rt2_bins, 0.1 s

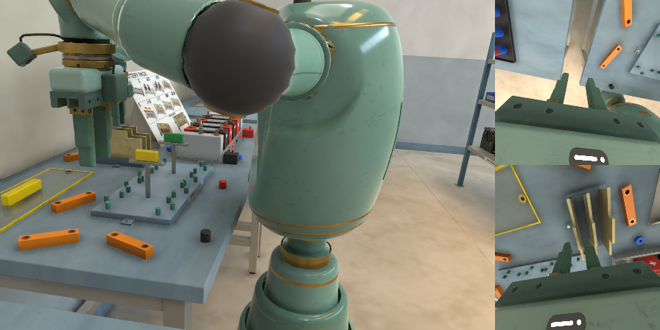R 603 -240 141, -2 0 -100, -1 -100 0, 24. L 330 385 234, 0 -1 -100, 1 -100 1, 34. Base. Camera 46 879 397, 12 -95 -30, -99 -15 5

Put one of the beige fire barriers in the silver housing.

0 129 128 122 128 128 128 200 128 128 128 128 128 128 177 128 128 128
